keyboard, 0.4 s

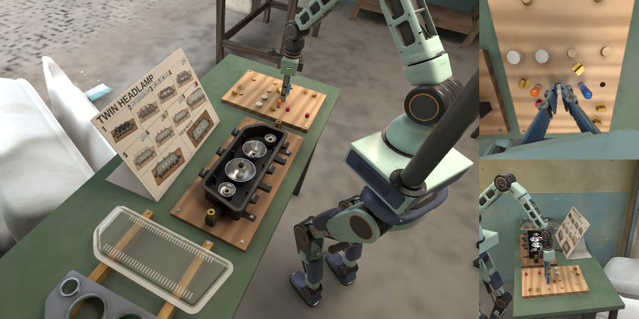R 232 736 1044, 0 100 0, 24 0 97, 11. Base. Camera 765, 5 74 67, 100 -6 0

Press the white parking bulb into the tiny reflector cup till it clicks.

> a5 r53 s20 x11
